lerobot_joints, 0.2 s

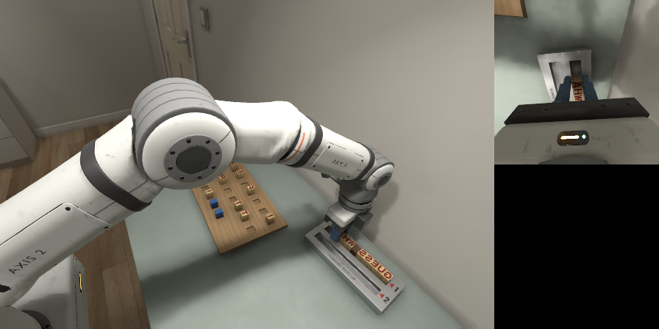R joints 7 57 65 0 57 78, 749 -79 883, 2 0 -100, 100 9 1, 23. Torso joints 511. Base. Camera 360 -267 1417, 39 65 -65, 87 -50 1
{"j1.pos": 6.6, "j2.pos": 56.7, "j3.pos": 65.0, "j4.pos": 0.0, "j5.pos": 57.4, "j6.pos": 78.3, "grip.pos": 21, "t1.pos": 510.5, "forward.pos": 0.0, "left.pos": 0.0, "turn_left.pos": 0.0}

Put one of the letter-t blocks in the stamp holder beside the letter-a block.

{"j1.pos": 6.5, "j2.pos": 56.5, "j3.pos": 64.9, "j4.pos": 0.0, "j5.pos": 57.7, "j6.pos": 78.3, "grip.pos": 24, "t1.pos": 510.5, "forward.pos": -0.2, "left.pos": 0.0, "turn_left.pos": 0.0}
